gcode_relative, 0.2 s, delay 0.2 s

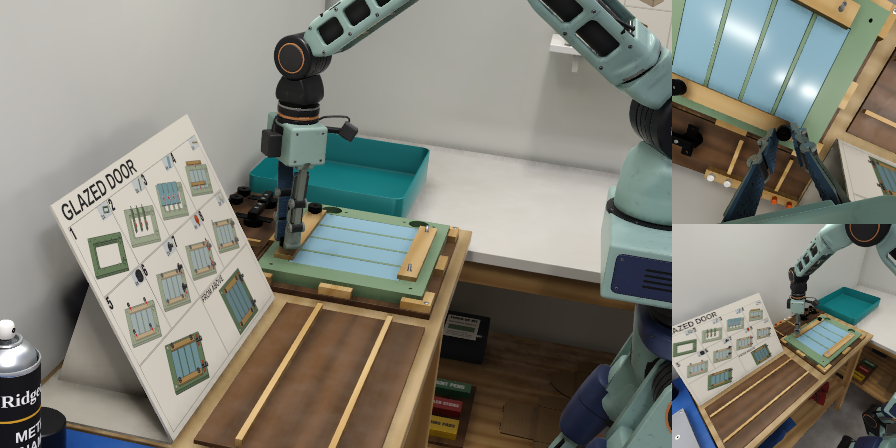R 576 30 907, 0 0 -100, -63 78 0, 24. Base. Camera 198 1592 1534, 18 -92 -35, -97 -22 9

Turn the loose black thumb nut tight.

G91 G1 X0.0 Y0.0 Z-0.2 A-0.4 B0.0 C25.3 S33.5
